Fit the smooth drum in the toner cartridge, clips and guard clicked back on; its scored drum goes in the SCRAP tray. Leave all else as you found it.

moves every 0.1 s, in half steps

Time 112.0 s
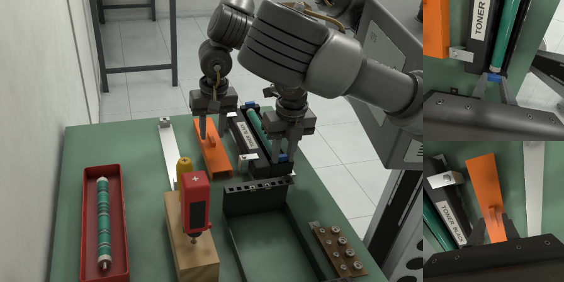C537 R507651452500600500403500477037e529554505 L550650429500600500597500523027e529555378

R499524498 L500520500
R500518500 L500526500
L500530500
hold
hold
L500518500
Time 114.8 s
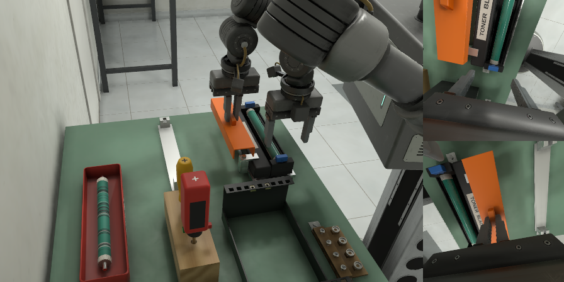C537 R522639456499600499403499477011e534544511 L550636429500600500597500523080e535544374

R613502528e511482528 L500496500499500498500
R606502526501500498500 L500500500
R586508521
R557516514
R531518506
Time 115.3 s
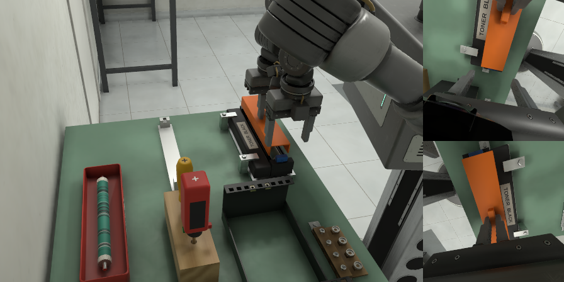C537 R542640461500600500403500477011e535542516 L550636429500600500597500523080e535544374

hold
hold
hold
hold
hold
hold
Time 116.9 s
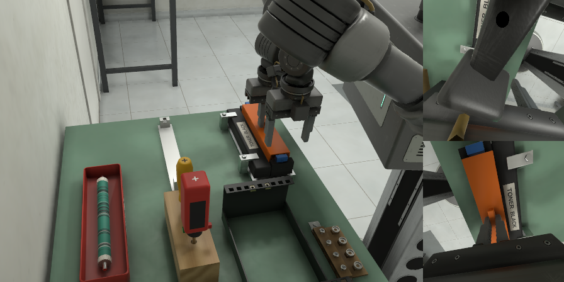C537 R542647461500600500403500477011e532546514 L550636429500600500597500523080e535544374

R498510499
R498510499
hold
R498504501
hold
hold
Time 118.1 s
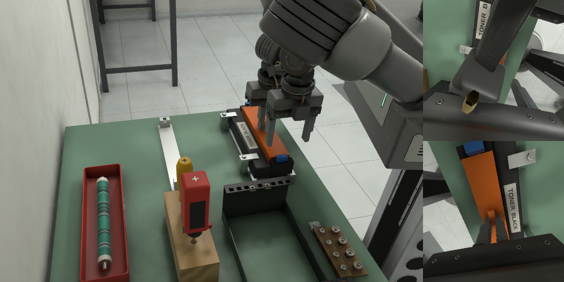C537 R542649461499600499403499477011e531548514 L551636430500600500597500523080e535544374

R498520501
R498510501e500500494
R498504501
R498498501
hold
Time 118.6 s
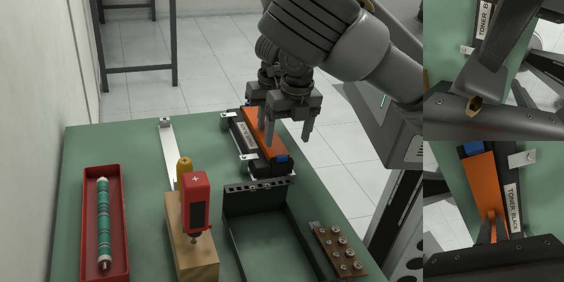C537 R542649461499600499403499477011e532547513 L550636429500600500597500523080e535544374

hold
hold
R498498501500500500529
hold
hold
hold
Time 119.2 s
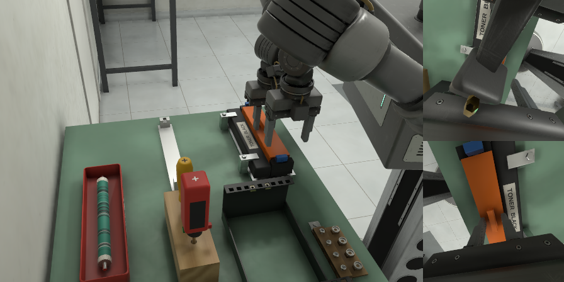C537 R542648461499600499403499477034e532547514 L550636429500600500597500523080e535543374

R502498499
hold
R502490499 L500488500
R500472500 L500468500
R500446506 L500452500
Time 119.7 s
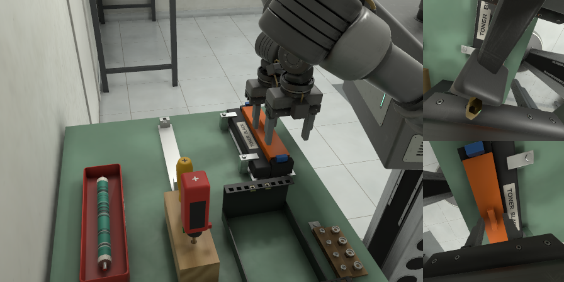C537 R542646461499600499403499477040e533546514 L550634429500600500597500523080e536542373

R498424515 L501448502
R494420533 L501460502
R488428551 L501478502
R486446557e534464566
R488462549
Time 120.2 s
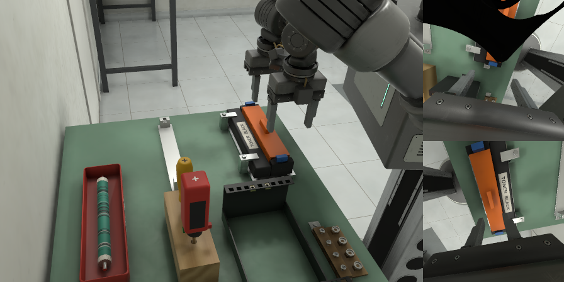C537 R540630469499600499403499477040e540535527 L550626430500600500597500523080e540537371

R492478531
R498490515
hold
hold
hold
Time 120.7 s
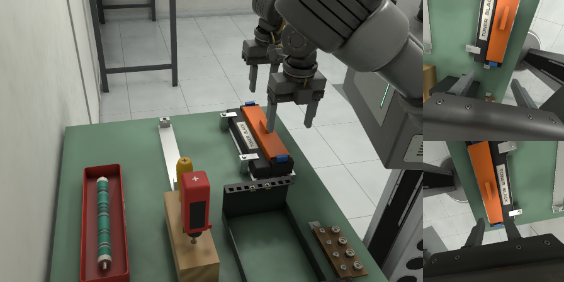C537 R539627473499600499403499477040e542533532 L550626430500600500597500523080e540537371

L500500500
hold
hold
hold
hold
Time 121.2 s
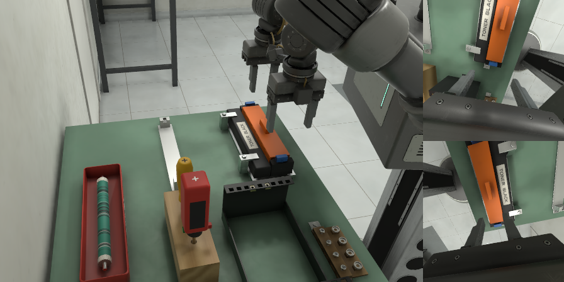C537 R539627473499600499403499477040e542533531 L550626430500600500597500523080e540537371

done
